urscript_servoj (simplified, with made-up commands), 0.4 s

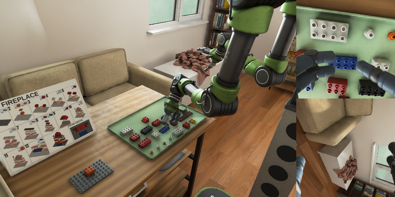R joints 25 -5 115 0 -89 -13, 538 -410 269, 83 -23 -50, 51 -4 86, 126, tips 0 -75 146, 12 74 147, -12 74 147. L joints -33 2 81 -32 -106 -57, 399 80 58, -1 -1 -100, -5 100 -1, 28, tips 0 23 129, 12 -22 131, -12 -22 130. Torso joints 747. Base. Camera -146 858 751, 58 -64 -50, -72 -69 4
right: servoj([0.4321, -0.0951, 2.0125, -0.0021, -1.5613, -0.2261])
right: rq_move(0)
right: set_thumb([0.000, -0.075, 0.146])
right: set_index([0.012, 0.074, 0.147])
right: set_middle([-0.012, 0.074, 0.147])
left: servoj([-0.5759, 0.0327, 1.4054, -0.5628, -1.8439, -0.9911])
left: rq_move(198)
left: set_thumb([0.000, 0.023, 0.129])
left: set_index([0.012, -0.022, 0.131])
left: set_middle([-0.012, -0.022, 0.130])
set_torso([0.747])
set_base([0.000, 0.000, 0.0000])

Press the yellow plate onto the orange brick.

right: servoj([0.4326, -0.0954, 2.0127, -0.0014, -1.5611, -0.2270])
left: servoj([-0.7724, 0.1701, 1.2334, -0.4737, -1.9116, -0.7971])
left: rq_move(197)
left: set_thumb([0.000, 0.024, 0.129])
left: set_index([0.012, -0.023, 0.130])
set_base([0.000, 0.000, -0.0001])
